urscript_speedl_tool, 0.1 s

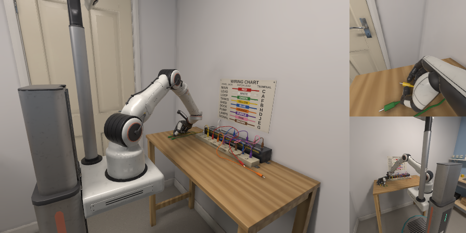R -3 473 1295, -57 82 3, 4 -1 100, 7, tips 25 46 155, 25 87 157, 8 62 105, -14 57 94, -30 55 84. Base. Camera 472, 0 24 97, 100 -1 0

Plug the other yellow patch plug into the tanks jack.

speedl(in_tool([0.000, 0.000, 0.000, 0.00, 0.00, 0.00]), a=5)
rq_move(254)
set_thumb([-0.002, 0.024, -0.002])
set_index([0.001, -0.025, 0.000])
set_middle([0.000, 0.000, 0.000])
set_ring([0.000, 0.000, 0.000])
set_little([0.000, 0.000, 0.000])
set_base([0.000, 0.000, 0.00])
